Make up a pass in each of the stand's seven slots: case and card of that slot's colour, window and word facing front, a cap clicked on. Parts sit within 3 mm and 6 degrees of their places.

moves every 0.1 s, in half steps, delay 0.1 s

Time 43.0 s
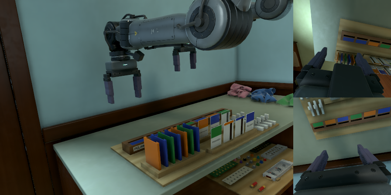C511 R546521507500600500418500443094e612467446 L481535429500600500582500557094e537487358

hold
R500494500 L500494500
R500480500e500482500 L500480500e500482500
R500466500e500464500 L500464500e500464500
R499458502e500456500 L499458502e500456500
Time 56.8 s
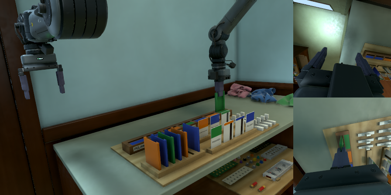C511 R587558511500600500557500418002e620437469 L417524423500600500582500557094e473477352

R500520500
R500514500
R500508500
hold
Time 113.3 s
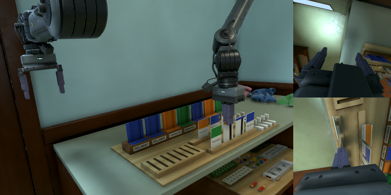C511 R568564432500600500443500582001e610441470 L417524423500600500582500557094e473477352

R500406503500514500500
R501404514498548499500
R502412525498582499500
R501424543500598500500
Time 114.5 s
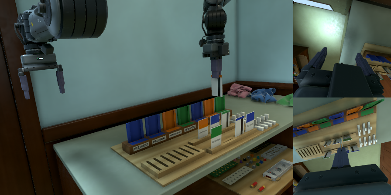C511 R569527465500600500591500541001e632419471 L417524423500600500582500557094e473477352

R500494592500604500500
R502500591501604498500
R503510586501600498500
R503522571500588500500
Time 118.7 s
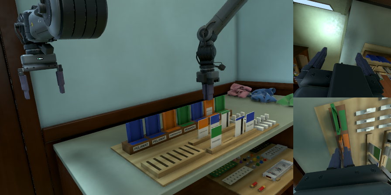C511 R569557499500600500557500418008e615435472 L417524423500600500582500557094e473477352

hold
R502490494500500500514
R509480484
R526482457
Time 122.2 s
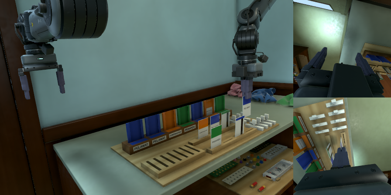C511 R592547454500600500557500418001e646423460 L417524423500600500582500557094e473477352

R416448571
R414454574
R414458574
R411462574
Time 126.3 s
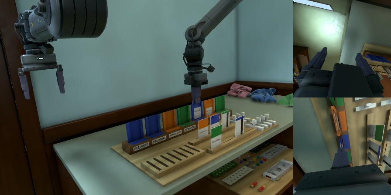C511 R553557487500600500557500418001e607439471 L417524423500600500582500557094e473476352

hold
hold
hold
hold
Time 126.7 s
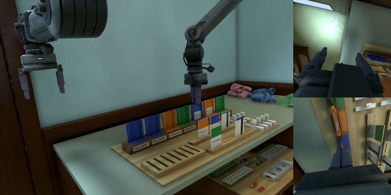C511 R553557487500600500557500418008e607439471 L417524423500600500582500557094e473476352

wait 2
R501492498500500500514
R502484494
R507482477
R513484454
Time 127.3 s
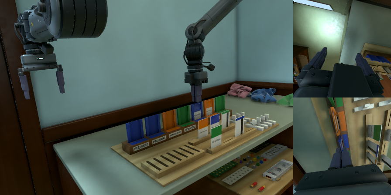C511 R553555486500600500557500418017e608438471 L417524423500600500582500557094e473476352

R521490426e537492497
R526494407e538494493
R529500401
R528508405
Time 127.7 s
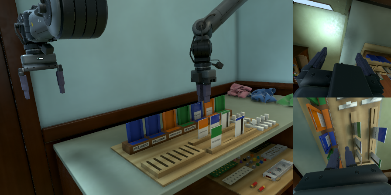C511 R558553469500600500557500418022e616436471 L417524423500600500582500557094e473477352

R520516427
R513524454
R506534474
R502538488
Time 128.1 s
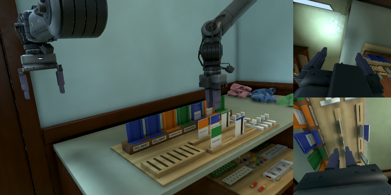C511 R562557455500600500557500418022e620439467 L417524423500600500582500557094e473476352

R501536498
R499530502
R500520500
R501512498
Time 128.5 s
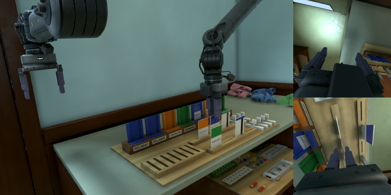C511 R562565454500600500557500418022e618443465 L417524423500600500582500557094e473476352

hold
R499502502
hold
hold
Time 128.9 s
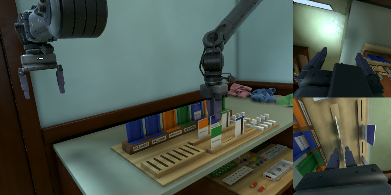C511 R563566454500600500557500418022e618444465 L417524423500600500582500557094e473476352

R500500500500500500478
hold
hold
hold
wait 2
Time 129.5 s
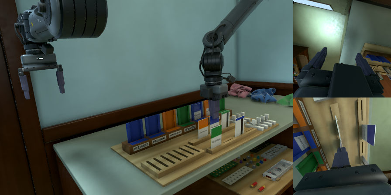C511 R563566454500600500557500418001e617444465 L417524423500600500582500557094e473476352

R500496500
R500482500
R500462500
R500432500e520464517
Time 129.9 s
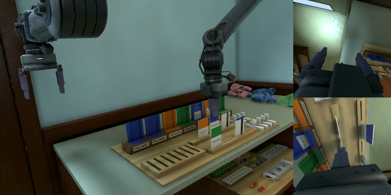C511 R562563454500600500557500418001e618444465 L417524423500600500582500557094e473476352

R500406500e526452519
R493396502e523454517
R480398499e506462518
R444418497e465482523
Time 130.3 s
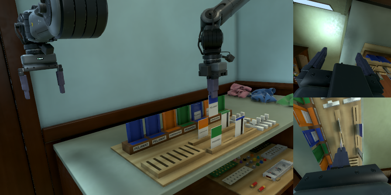C511 R561542454500600500557500418001e624434469 L417524423500600500582500557094e473477352

R409440496
R386462495
R382480494
R379490494
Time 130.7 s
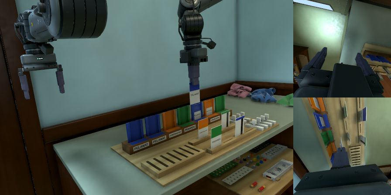C511 R541530453500600500557500418001e610434473 L417524423500600500582500557094e473477352

R376494495e370496505
R376498495e371488498
R383500498e385498484
R410508495e413506479
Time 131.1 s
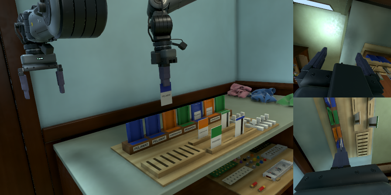C511 R514530452500600500557500418001e582435474 L417524424500600500582500557094e473476352

R434514497
R467526498
R490532499
R500528500
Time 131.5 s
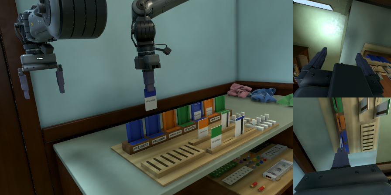C511 R502534451500600500557500418001e567436469 L417524423500600500582500557094e473477352

R500518500
R500512500
R502508501
hold
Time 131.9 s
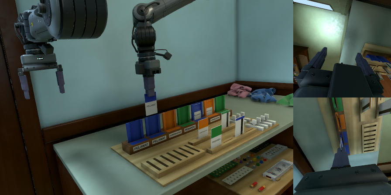C511 R502538451500600500557500418001e567439468 L417524423500600500582500557094e473477352

R500500500
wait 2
R500502500
R500504500
R500508500
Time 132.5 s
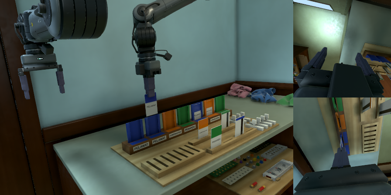C511 R502538451500600500557500418001e567439468 L417524423500600500582500557094e473477352

R500510500
R500510500
R500508500
hold
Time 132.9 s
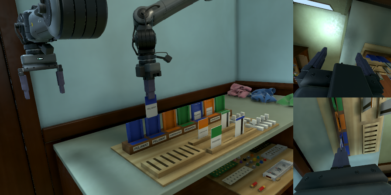C511 R502540451500600500557500418001e567440467 L417524423500600500582500557094e473477352

hold
hold
R500512500
R500524500
R501538498
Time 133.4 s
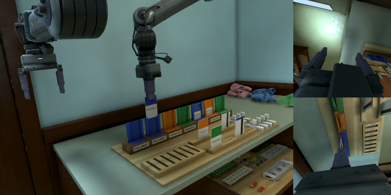C511 R502542452500600500557500418001e566440467 L417524423500600500582500557094e473477352

R500550500
R500552500
R500548500
R500536500
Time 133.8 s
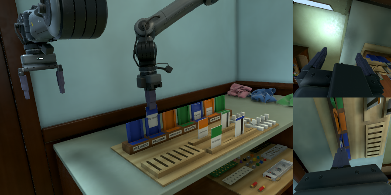C511 R502552451500600500557500418001e565445463 L417524423500600500582500557094e473477352

R500522500
R500510500
hold
hold
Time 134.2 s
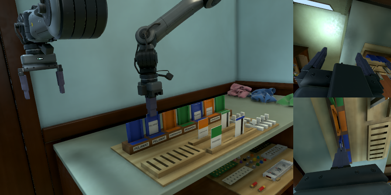C511 R502557451500600500557500418001e563447460 L417524423500600500582500557094e473477352

R500500500500500500514
R500500500500500500508
hold
hold
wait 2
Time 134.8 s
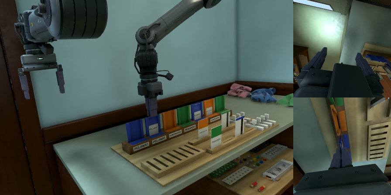C511 R502557451500600500557500418008e564447461 L417524423500600500582500557094e473477352

hold
hold
R505488497500500500514
R519478490
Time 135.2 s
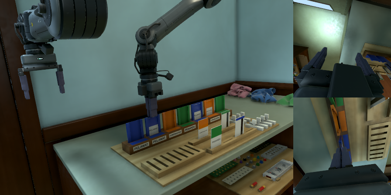C511 R502557451500600500557500418008e564447461 L417524423500600500582500557094e473477352

R549480473e545492525
R579486457e567496526
R598492444e581502522
R607496439e585504514
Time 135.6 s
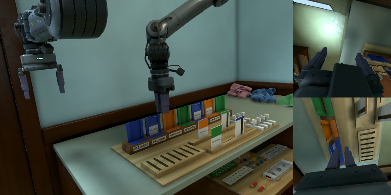C511 R515553444500600500557500418022e573446465 L417524423500600500582500557094e473477352

R608500437e584504509
R608502437
R607508439
R600516444
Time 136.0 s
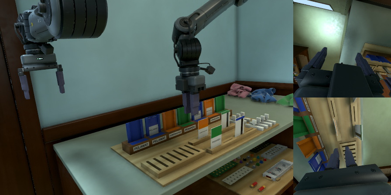C511 R539553430500600500557500418022e592447467 L417524423500600500582500557094e473476352

R576530457
R546542474e523512488
R520544488e502512491
R504540498
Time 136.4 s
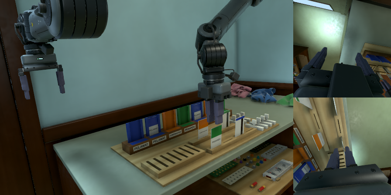C511 R554560422500600500557500418022e604449465 L417524423500600500582500557094e473477352

R500528500
R500516500
R500506500
R500502500
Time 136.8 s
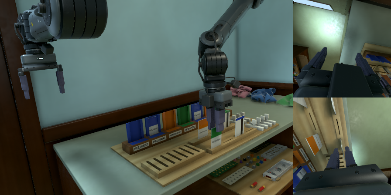C511 R554566422500600500557500418022e603452463 L417524423500600500582500557094e473477352

hold
hold
R500500500500500500478
hold
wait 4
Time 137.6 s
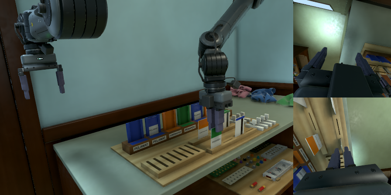C511 R554566422500600500557500418010e603452463 L417524423500600500582500557094e473477352

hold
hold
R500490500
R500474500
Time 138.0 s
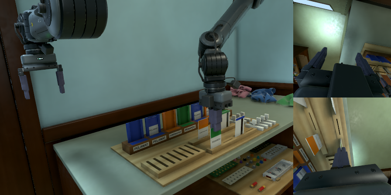C511 R554566422500600500557500418001e603452463 L417524423500600500582500557094e473477352

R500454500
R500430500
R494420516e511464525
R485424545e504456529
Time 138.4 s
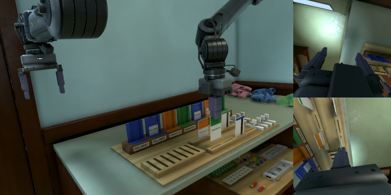C511 R554553422500600500557500418001e605448466 L417524423500600500582500557094e473477352

R476432571e503452531
R469440592e501450530
R466448602e498450527
R463454608
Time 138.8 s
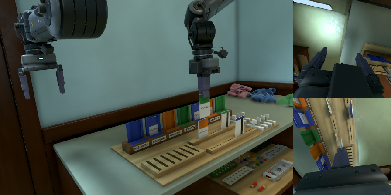C511 R548539439500600500557500418001e607438472 L417524423500600500582500557094e473477352

R463460608
R463464608
R465478604
R468500591
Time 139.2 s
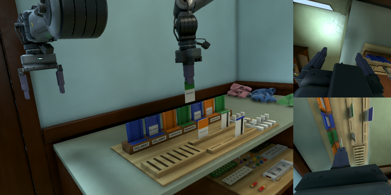C511 R540530463500600500557500418001e605429477 L417524423500600500582500557094e473477352

R477520564
R487532534e480508499
R497532510e486508498
R500524503
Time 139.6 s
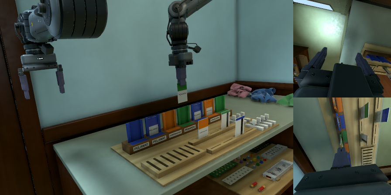C511 R536535475500600500557500418001e600429477 L417524423500600500582500557094e473477352

R500516500
R500510500
hold
hold
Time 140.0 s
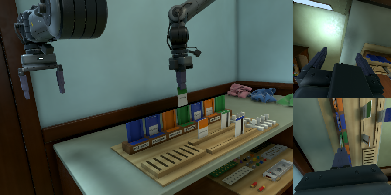C511 R536538475500600500557500418001e599430477 L417524423500600500582500557094e473477352

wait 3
R501502498
R503506500
R502508501
R500508500
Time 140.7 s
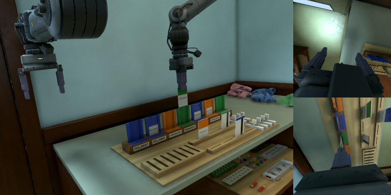C511 R536539475500600500557500418001e599430477 L417524423500600500582500557094e473477352

R500510500
R500510500
hold
hold
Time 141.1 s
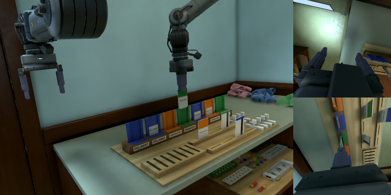C511 R536541475500600500557500418001e598431476 L417524423500600500582500557094e473477352

hold
R500510500
R500524500
R500540500
R500550500
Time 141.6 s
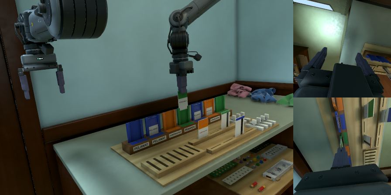C511 R536543475500600500557500418001e598433476 L417524423500600500582500557094e473477352

R500552500
R500548500
R500536500
R500522500
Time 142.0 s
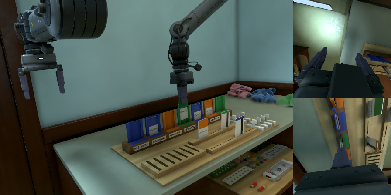C511 R536554475500600500557500418001e594439473 L417524423500600500582500557094e473477352

hold
R500502500
hold
hold
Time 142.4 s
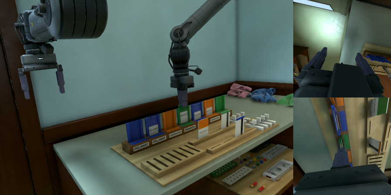C511 R536557475500600500557500418001e593440472 L417524423500600500582500557094e473477352

R500500500500500500514
R502500501500500500508
hold
R500500500
hold
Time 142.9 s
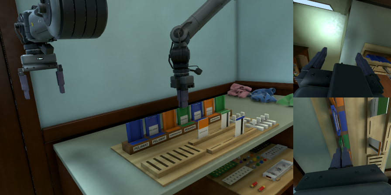C511 R536557475500600500557500418008e593440472 L417524423500600500582500557094e473477352

hold
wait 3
R501490496500500500514
R506480487
R517482462
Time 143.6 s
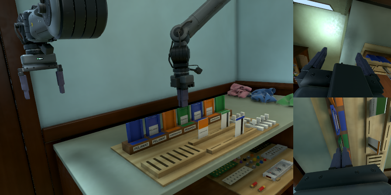C511 R536556474500600500557500418008e594440472 L417524423500600500582500557094e473477352

R527490434e531496500
R537500410e532502496
R540508403
R538514409
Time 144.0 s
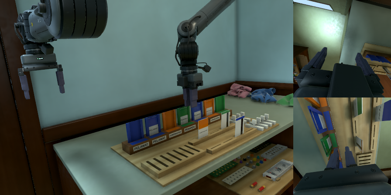C511 R543554459500600500557500418022e600439472 L417524423500600500582500557094e473477352

R532518422
R519528450
R508536478
R502534494
